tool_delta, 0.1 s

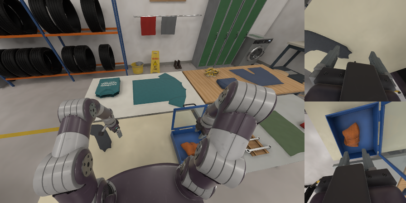R 308 623 319, 0 100 0, -15 0 99, 41. L -278 712 377, -1 100 0, 81 1 -58, 94. Base. Camera 1648, 0 71 70, 100 0 0

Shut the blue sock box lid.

R500508448500501500492 L500500500500500500500 B500500500
